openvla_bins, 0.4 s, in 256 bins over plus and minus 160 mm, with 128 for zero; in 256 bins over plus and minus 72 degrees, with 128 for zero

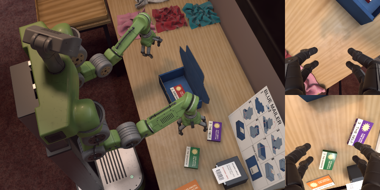R 251 167 1642, 19 54 82, 98 -17 -11, 101, tips 18 -58 146, 18 58 146, -18 58 146, -18 -58 146. L 56 -259 1876, 23 44 87, -48 82 -29, 69, tips 19 43 146, 18 -43 146, -18 -43 147, -18 43 147. Base. Camera 2398, -9 -50 -86

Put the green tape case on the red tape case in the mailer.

123 202 107 138 136 147 203 128 128 128 128 128 128 128 128 128 128 128 128 128 128 128 128 128 128 141 128 128 128 128 128 128 128 128 128 128 128 128 128 128 128
